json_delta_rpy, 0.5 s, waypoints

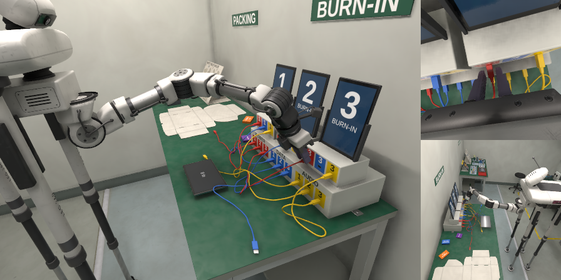R 884 -257 143, 45 0 -89, 1 -100 0, 21. Base. Camera 457 -784 546, 22 87 -45, 95 -29 -10

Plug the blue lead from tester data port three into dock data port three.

{"arm": {"position": {"x": -81.0, "y": -32.0, "z": 38.5}, "rotation": {"roll": -0.4, "pitch": -0.5, "yaw": -26.2}, "grip": 0.22}, "base": {"forward": 0.2, "left": 0.2, "turn_left": 0.0}}
